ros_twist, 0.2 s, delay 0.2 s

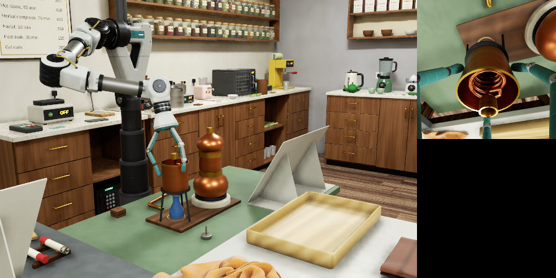R 588 -335 906, 30 -7 -95, 69 71 16, 95, tips 0 -53 199, 48 29 200, -44 27 200. Base. Camera 1516 -1332 1292, -60 77 -20, 79 61 -1

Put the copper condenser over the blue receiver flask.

twist: {linear: {x: 0.003, y: 0.000, z: 0.160}, angular: {x: 0.00, y: 0.00, z: 0.00}}
gripper: {position: 0.113}
thumb: {thumb_x: 0.000, thumb_y: 0.000, thumb_z: 0.000}
index: {index_x: 0.001, index_y: 0.000, index_z: 0.000}
middle: {middle_x: 0.000, middle_y: 0.000, middle_z: 0.000}
cmd_vel: {linear: {x: 0.000, y: 0.000}, angular: {z: 0.00}}
